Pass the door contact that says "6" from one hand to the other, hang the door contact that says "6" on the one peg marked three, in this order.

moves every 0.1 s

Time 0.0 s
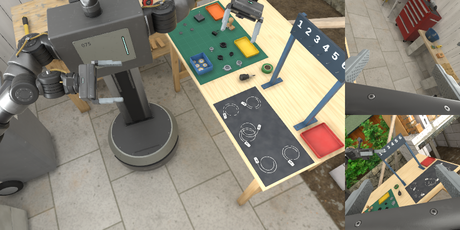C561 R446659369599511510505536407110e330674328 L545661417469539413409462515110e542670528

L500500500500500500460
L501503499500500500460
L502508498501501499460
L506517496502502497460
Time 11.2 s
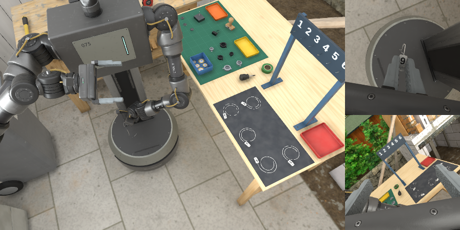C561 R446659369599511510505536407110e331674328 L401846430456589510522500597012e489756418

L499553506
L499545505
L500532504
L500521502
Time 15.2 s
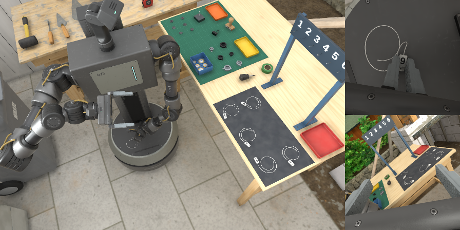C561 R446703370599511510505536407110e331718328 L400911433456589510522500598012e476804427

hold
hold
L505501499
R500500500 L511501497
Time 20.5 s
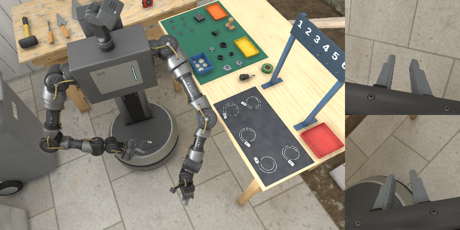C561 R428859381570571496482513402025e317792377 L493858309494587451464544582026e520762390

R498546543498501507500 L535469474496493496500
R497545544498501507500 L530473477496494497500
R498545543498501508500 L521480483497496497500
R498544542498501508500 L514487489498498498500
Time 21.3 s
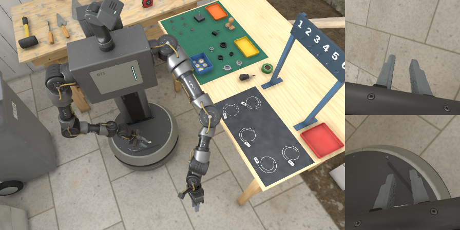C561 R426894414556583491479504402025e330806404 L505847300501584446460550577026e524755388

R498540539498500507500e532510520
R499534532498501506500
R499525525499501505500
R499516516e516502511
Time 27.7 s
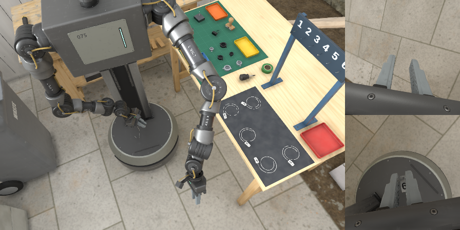C561 R430843424550586496476509403012e339754408 L505793300501584446460550577026e524701388

R503440487514504495500 L496495502500498504500
R504440488514504495500 L494490505500495508500
R505440487514503495500 L490485508500493511500
R505440486514503495500 L488480510500491515500
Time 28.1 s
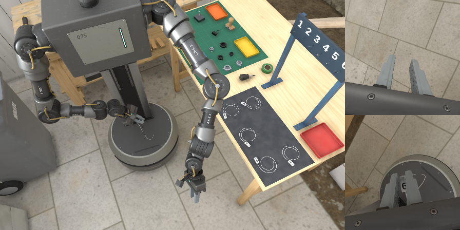C561 R431819419555583508472528408012e329750398 L502789302497584446452546574026e528700390

R505441483514504495500 L485478511501491517500
R505442479515504495500 L485477512501490518500
R505445476515504495500 L484477512501490518500
R506446472515503495500 L484476512500489519500
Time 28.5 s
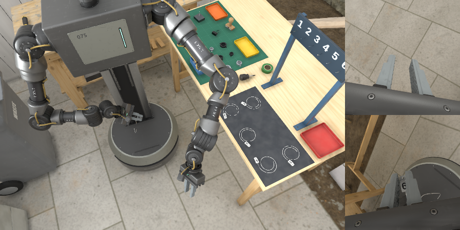C561 R433797412562576520470546416012e326745385 L497781306485582445433533567026e535699396

R507448470515503495500 L484476511500490519500
R507450466515503495500 L485477512500490518500
R507452463515503495500 L485476511500490518500
R507454460514504496500 L485476511501490518500
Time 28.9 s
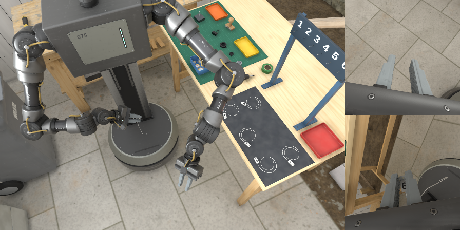C561 R436778399567567530470563428012e327737369 L491771311474576441418515556026e541700403

R509455458514504495500 L484476511501490519500
R509456458514504495500 L485476511500490519500
R508456457514503495500 L485475511500490519500
R508456457514503495500 L485475511500490518500
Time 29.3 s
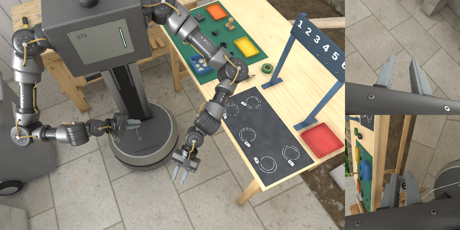C561 R440761383573557538470577443012e328727358 L485762315464569437410493544026e545702409

R508456457514504495500 L485475511500490518500
R508456457514504495500 L485476511500490518500
R508456456513504495500 L486475511501489518500
R508457457513504495500 L486475511501489518500
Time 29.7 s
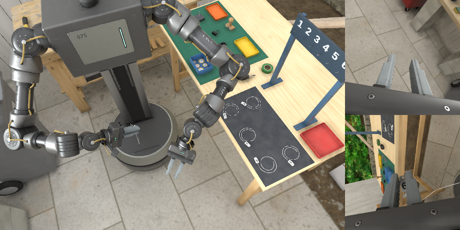C561 R443743366578545544473587460012e329719350 L479752319458559431409471531026e548705416

R508457457513504495500 L486475510500490518500
R509456456514504495500 L486475511500490518500
R509455456514504495500 L486474510500490519500
R508456456513504495500 L486475511500490519500
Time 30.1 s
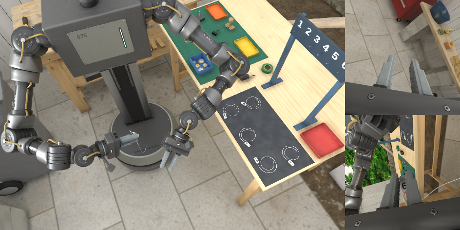C561 R447726349582531547477595478012e334712343 L474742323455549425415450518026e549708421

R507456457513504495500 L486475511500490518500
R508457457513504495500 L487474511500489518500
R508457457513504495500 L487474511500489518500
R507461460512503496500 L487475511500490518500
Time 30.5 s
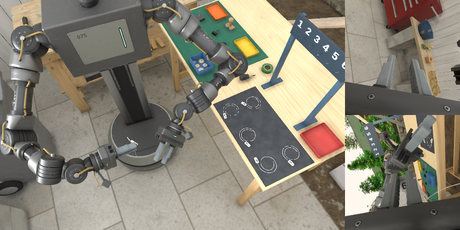C561 R450710333586518547482598497012e340705338 L469732327456538419428431507026e548712426

R506465466511503497500 L487475510500490518500
R504475475508502497500 L487475510500490518500
R503484484505502498500 L487475511500489518500e489517505
R501493492 L487475511500489518500e486519505
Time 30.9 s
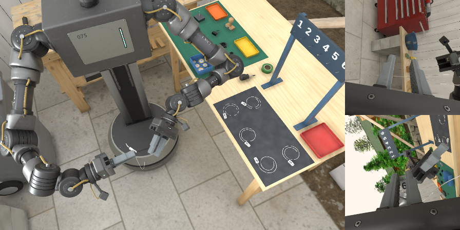C561 R452700323588510547485599508012e345699334 L464724330459529413444417499026e545718428

L487475511500489519500e481523505
L487474511500490518500e474529506
L488475511500490518500e467534506
L488474511500489518500e457539507
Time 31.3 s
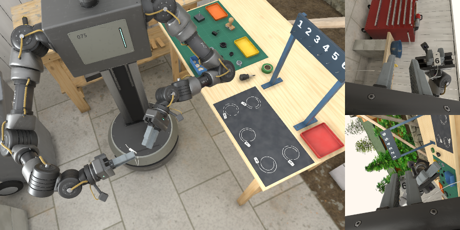C561 R452699321588509546485599509012e345699334 L460714334466519408466406493026e536728430

L488475511500489518500e444545510
L488475511500489518500
L488475511499489518500
L488475510499489518500
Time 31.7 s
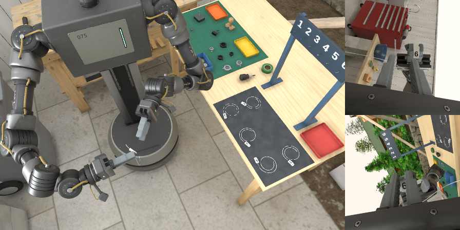C561 R452699321588509546485598509012e345699334 L454703339476511403495401490026e509746433

L490477506500489517500
L491484491500491513500
L492492476500494508500
R501500499 L495498472
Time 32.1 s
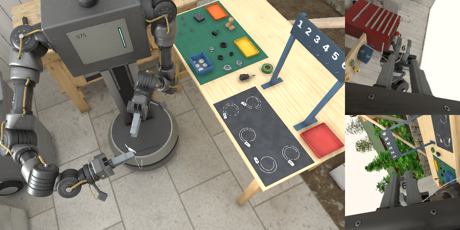C561 R452698321588509546486599509012e345699334 L450697337486508401514401490026e472753435

L499500478
hold
L499499497
L498499501
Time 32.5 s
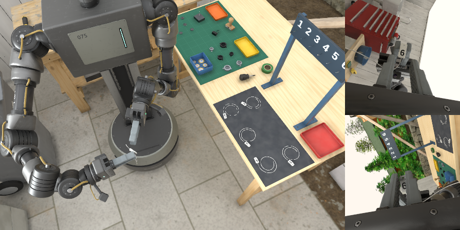C561 R453699321588509546485598509012e345699334 L450697331486507401515402491026e474751431

hold
hold
hold
hold
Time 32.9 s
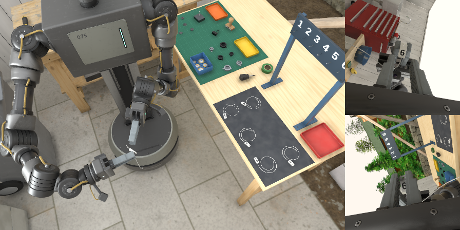C561 R452699321588509546485598509012e345699334 L450697331486507401515402491026e474751431

hold
hold
hold
hold
